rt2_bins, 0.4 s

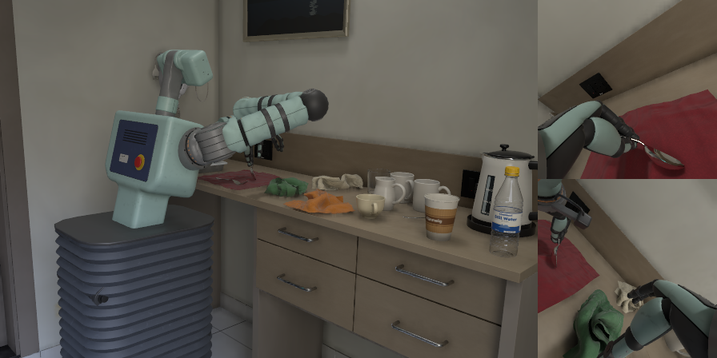R 464 -92 992, 17 0 -99, 99 -1 17, 81, tips 13 -10 103, 18 89 104, 3 90 105. L 582 138 907, 18 -15 -97, -88 -47 -9, 0, tips 10 -37 103, 17 -39 104, 3 -42 105. Base. Camera -797 -1386 1259, 68 70 -20, 72 -70 2

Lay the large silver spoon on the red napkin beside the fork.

0 128 128 128 128 128 128 0 128 128 128 128 128 128 128 128 128 87 128 129 124 128 146 255 129 128 128 128 128 128 128 128 128 128 128 128
